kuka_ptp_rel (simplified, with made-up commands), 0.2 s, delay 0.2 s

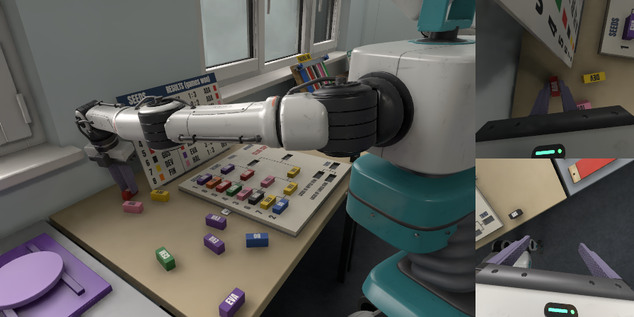R joints 98 88 -81 117 -82 105 -138, 340 -419 175, 0 0 -100, -19 -98 0, 128. L joints 80 43 -83 25 100 -78 -67, 611 497 25, 17 -19 -97, -74 -67 0, 25. Torso joints 307. Base. Camera -248 570 488, 80 -42 -43, -48 -88 -4

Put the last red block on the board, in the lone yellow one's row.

L: PTP_REL {A1 -0.03, A2 -0.08, A3 0.02, A4 -0.10, A5 0.02, A6 0.00, A7 -0.05}
L: GRIP(0.0)
